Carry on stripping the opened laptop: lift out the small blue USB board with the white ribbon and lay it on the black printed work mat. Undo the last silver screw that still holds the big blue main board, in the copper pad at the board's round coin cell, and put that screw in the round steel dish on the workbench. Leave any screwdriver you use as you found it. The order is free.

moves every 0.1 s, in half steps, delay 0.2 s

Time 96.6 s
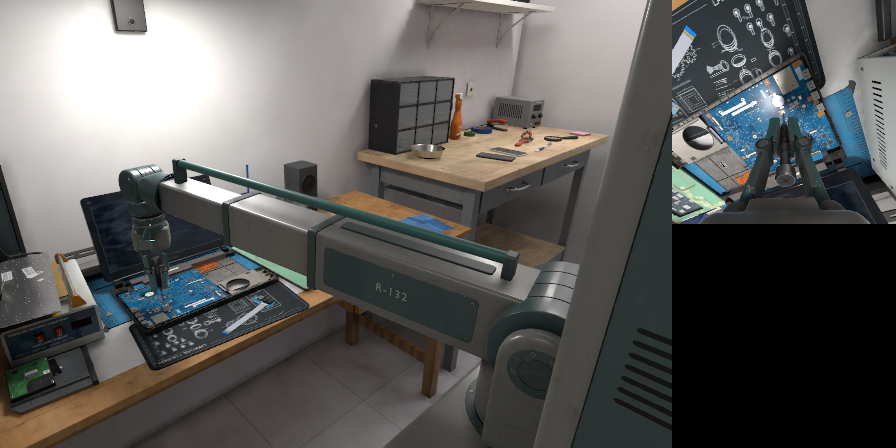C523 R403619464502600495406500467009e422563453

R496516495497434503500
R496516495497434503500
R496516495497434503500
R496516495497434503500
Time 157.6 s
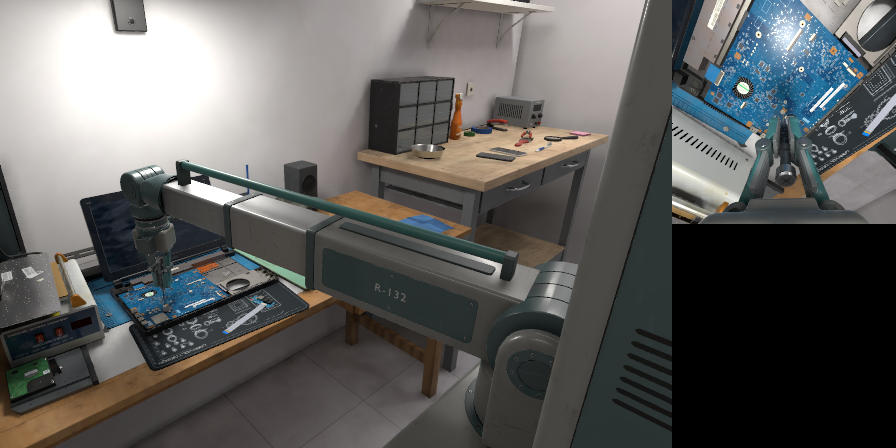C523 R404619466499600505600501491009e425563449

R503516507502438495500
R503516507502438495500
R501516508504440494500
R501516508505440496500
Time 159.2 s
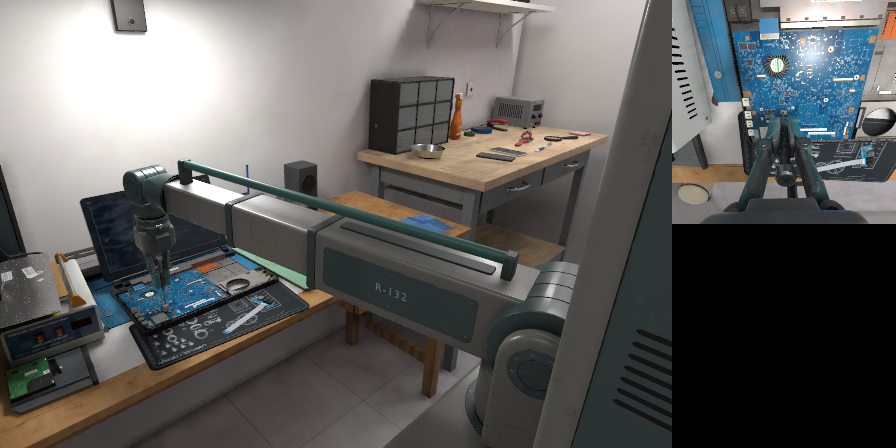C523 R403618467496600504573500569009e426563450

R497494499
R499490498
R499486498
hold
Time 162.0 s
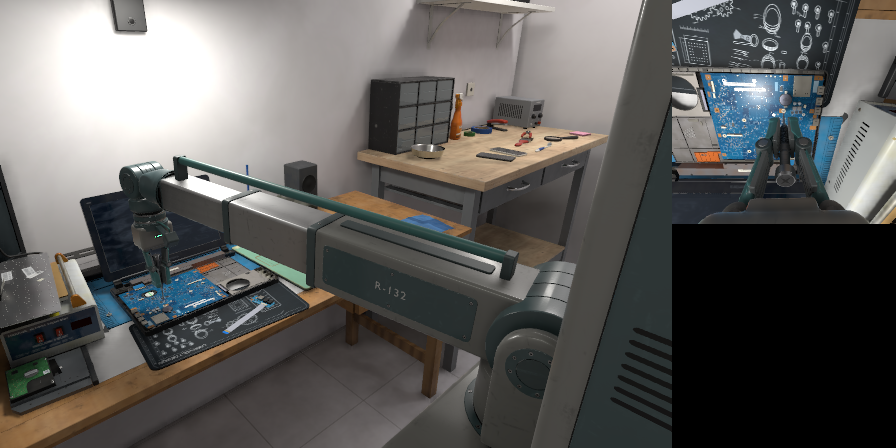C523 R404617465503600495424499435009e423561453

R496500500500640500500
R496500501500640500500
R494500502500642500500
R494500502500642500500
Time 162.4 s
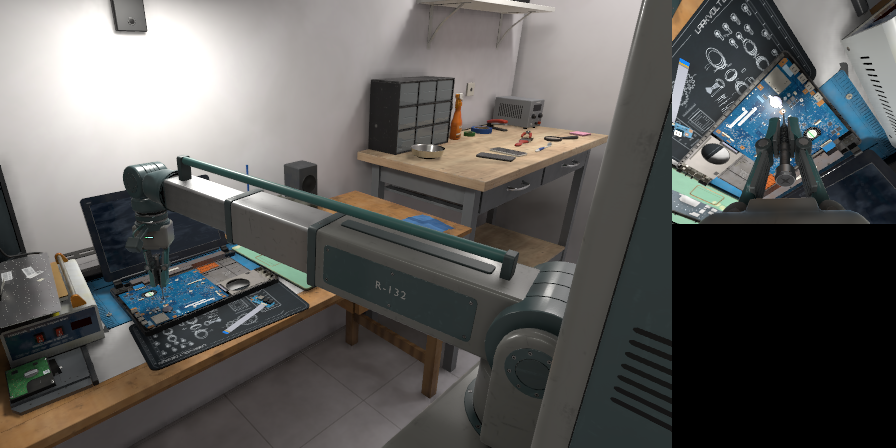C523 R403617464498600494400499507009e424561453

R495502504500640500500
R497502503500640500500
R500502504500640500500
R500500504500640500500
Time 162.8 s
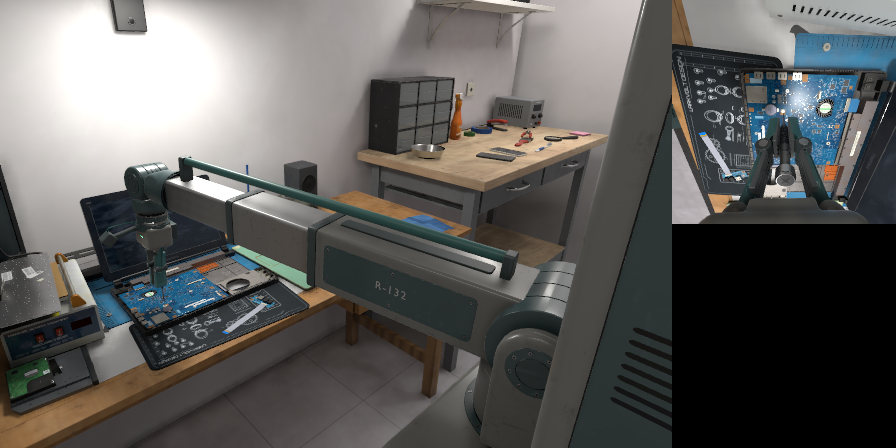C523 R403617465495600497435499576009e426562452

R500500504500640500500
R500500504500632500500
R501500504502596499500
R501500502502554499500
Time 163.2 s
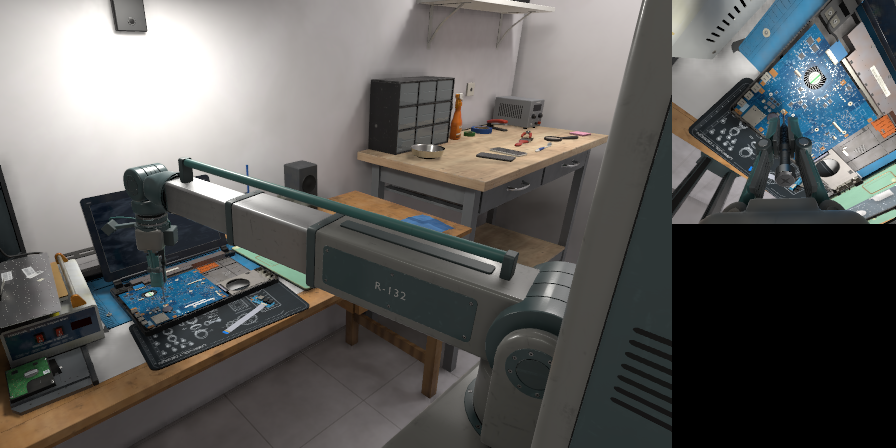C523 R402617466494600502507499600009e426562451

hold
R500500500500506500500
hold
R500500500
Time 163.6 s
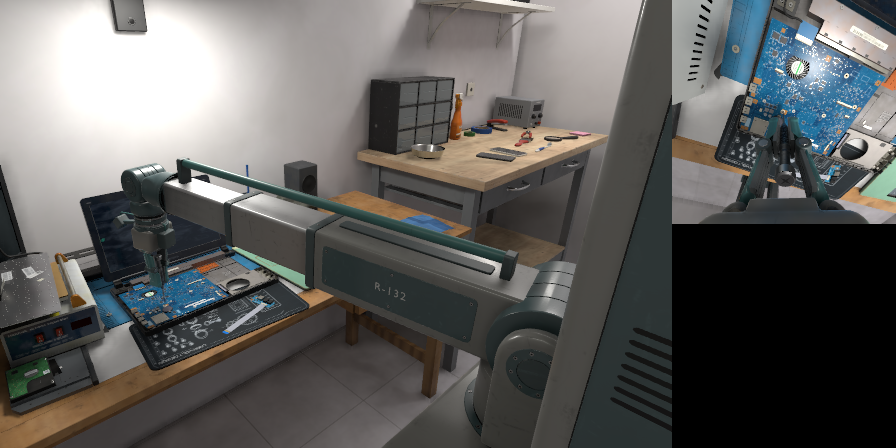C523 R403617466496600504539498592009e426562449

hold
R498504501
R498506501
R498508501
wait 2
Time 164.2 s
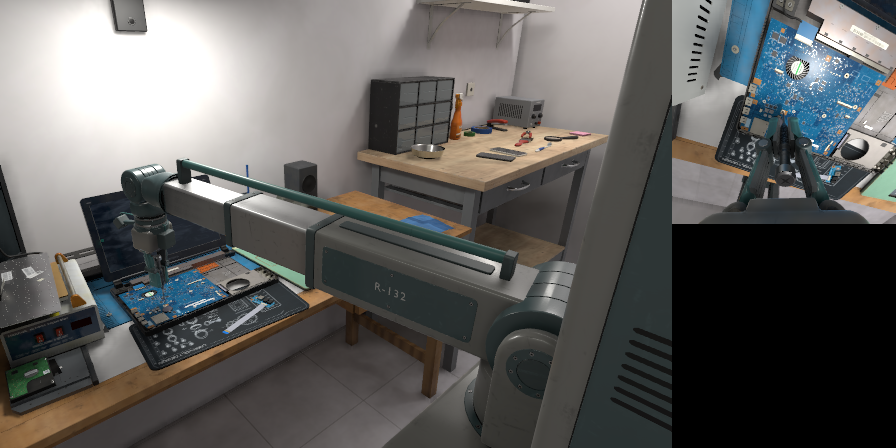C523 R402618466496600504539498592009e425562450

R500502500
hold
hold
R499500498
R499498498
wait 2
R502500499
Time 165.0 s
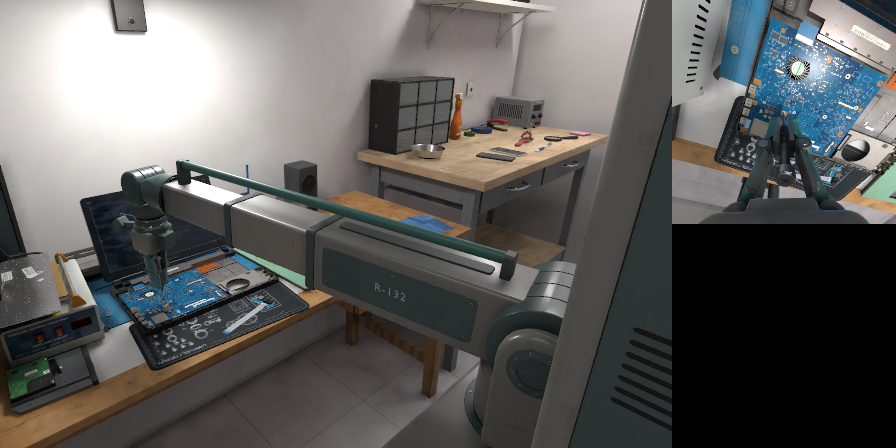C523 R402618466496600504539498592009e425563449

R500502500
R500504500
hold
R500502500
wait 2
R500508500
R500512500500494500500
R500514500500462500500
R499514498500424500500
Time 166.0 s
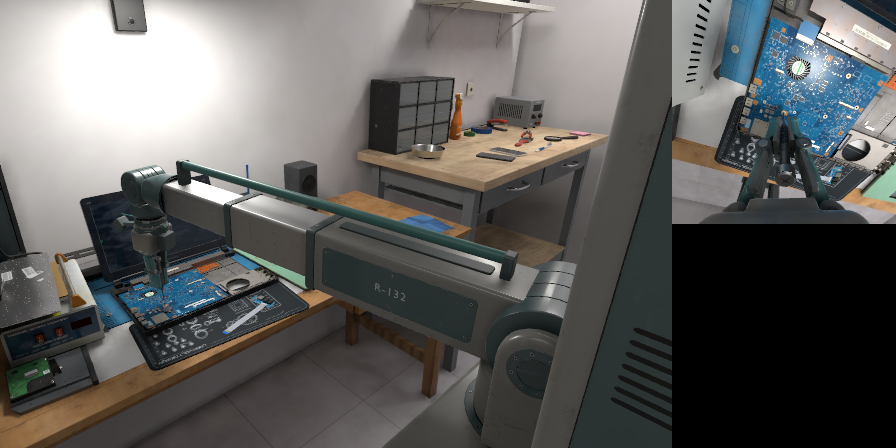C523 R402619466496600504539498592009e425563449

R497514499500394500500
R496514500500380500500
R494514502500376500500
R493514503500374500500
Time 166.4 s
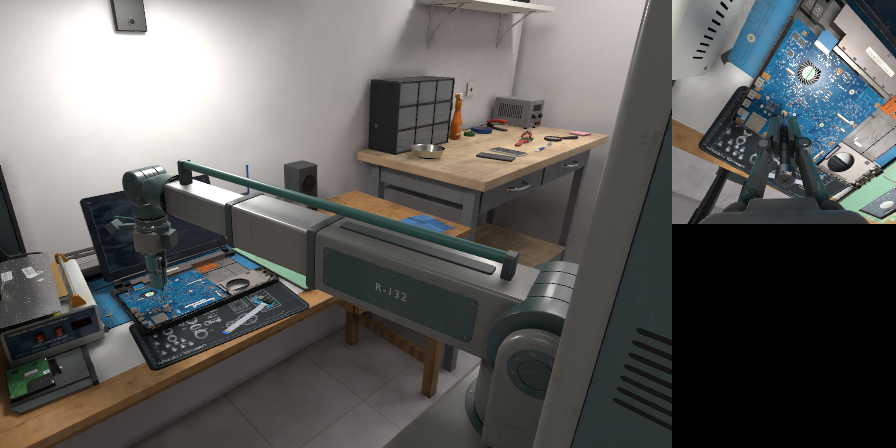C523 R402618465494600502508498600009e426563450

R492514501501374502500
R489514500501378502500
R489514500501394504500
R489514500500414504500
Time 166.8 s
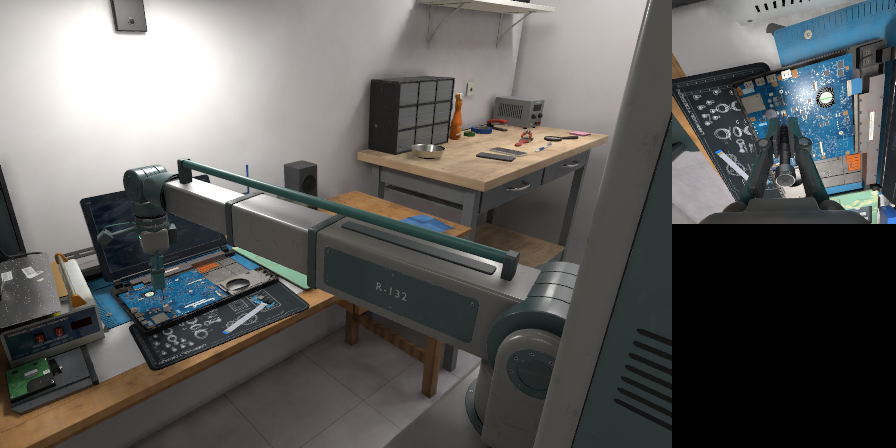C523 R402618465496600497443500582009e425563452

R491514499500428506500
R491514499500436506500
R490514497500438506500
R492514497500438506500
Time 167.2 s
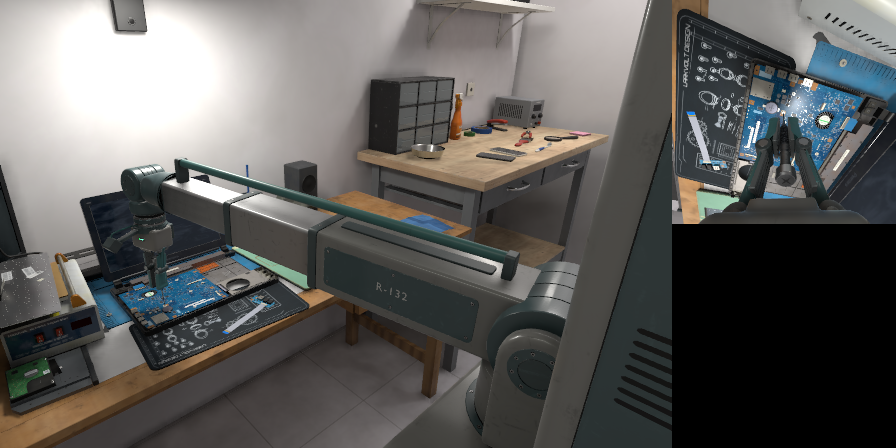C523 R402619465499600495410501543009e423563453

R492514497498438507500
R492514497498438507500
R492514497498438505500
R491514495498438505500
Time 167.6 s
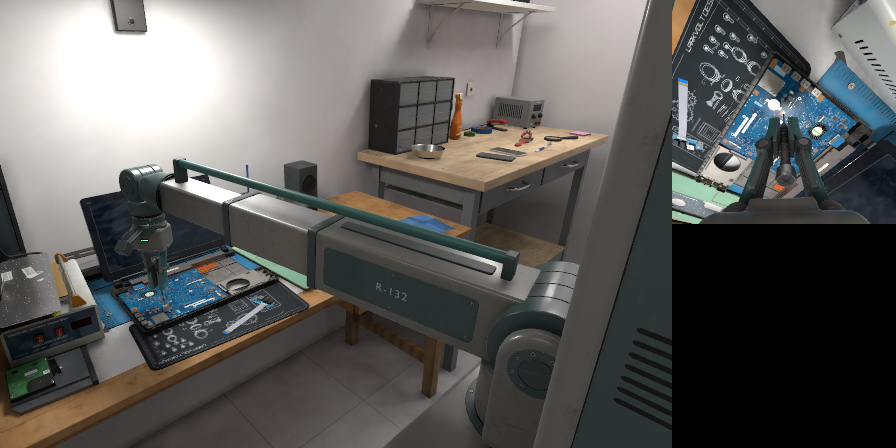C523 R403618464501600495401501511009e423563452

R493514494496438506500
R493514494496440506500
R495514493496440506500
R495514493495438504500
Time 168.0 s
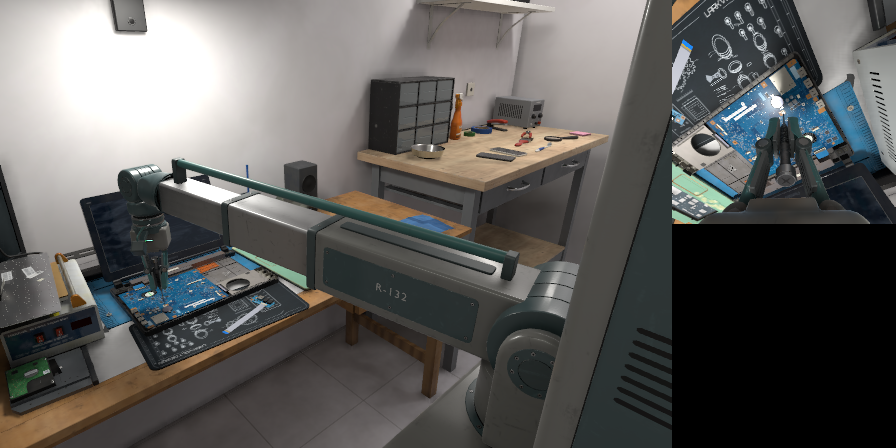C523 R403618464502600496403501477009e422563452

R495514493495438504500
R497514493494438502500
R497514493494438502500
R497514493494438502500
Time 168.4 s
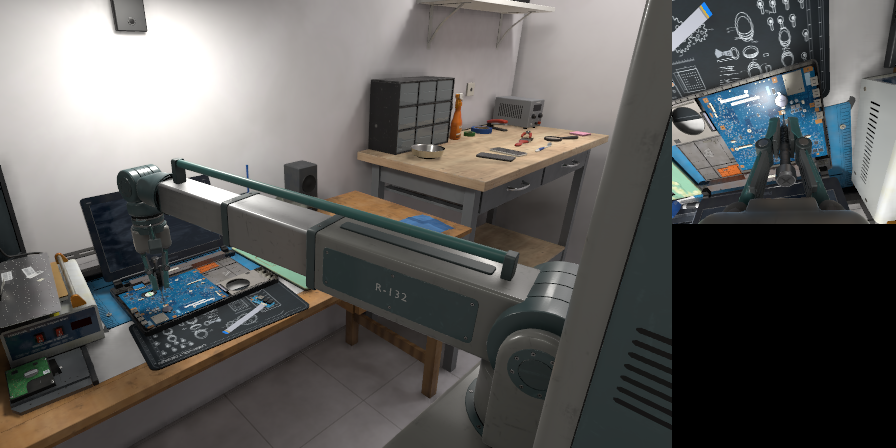C523 R404618464503600496415501447009e422563452

R499514492494438502500
R499514492493438503500
R501514491493438503500
R501514491494440500500
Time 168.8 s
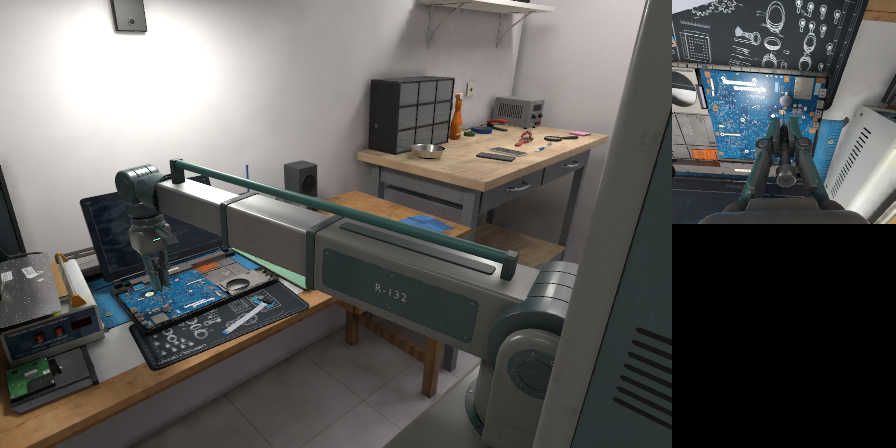C523 R404618464505600498437501422009e422563451

R501514491494440500500
R502514493493438498500
R502514493491438499500
R503514492493438498500
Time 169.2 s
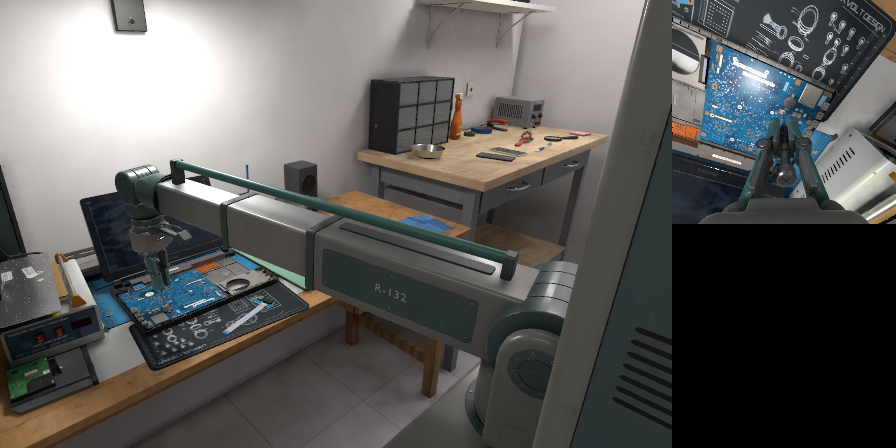C523 R404618464505600500466502406009e422563450

R504514494493438498500
R504514494493438498500
R504514494492440497500
R504514494492440497500
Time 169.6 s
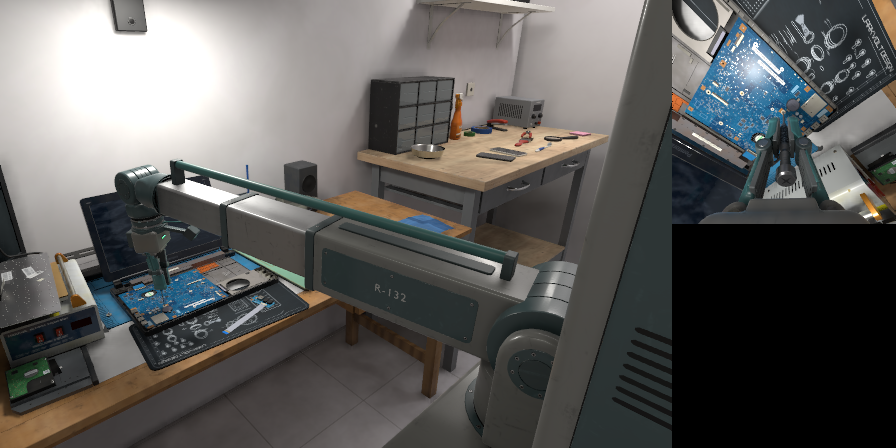C523 R405618465505600502499502400009e422563449

R507514495494440496500
R507514495494438496500
R507514495494438496500
R507514497494438496500
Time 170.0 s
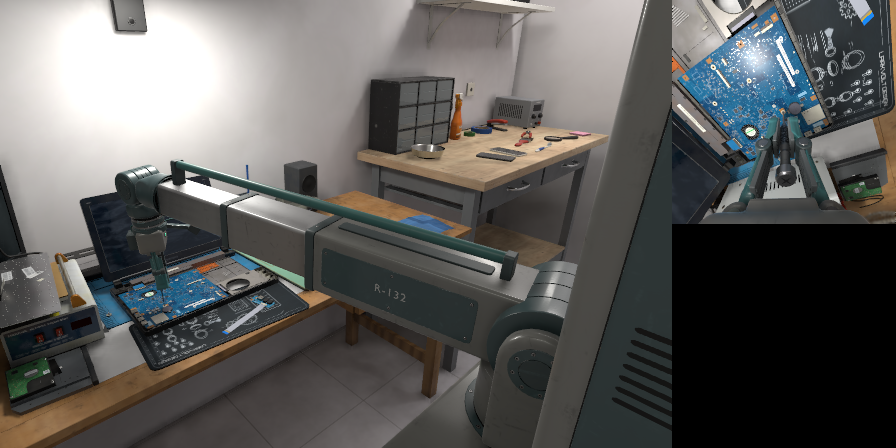C523 R405618465505600503531501405009e423563449

R507514497496438495500
R507514497496440495500
R506514500495440493500
R506514500495440493500
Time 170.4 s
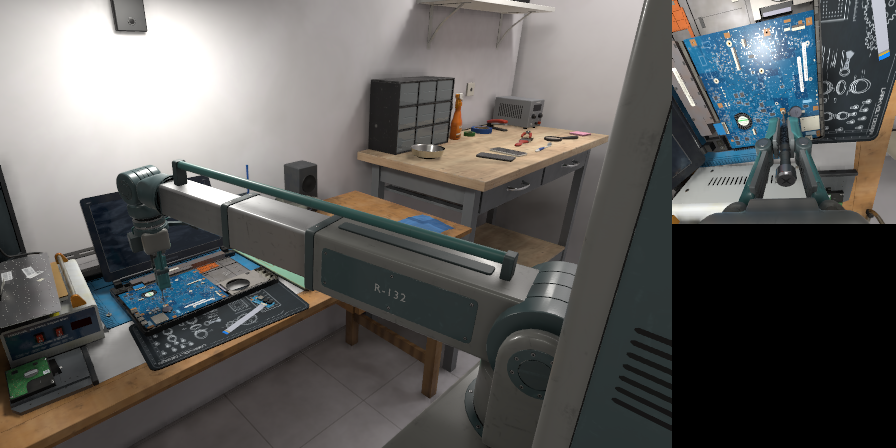C523 R405618465503600504561502421009e424563449

R507514502497438493500
R507514502498438494500
R507514502498438494500
R507514502499440492500
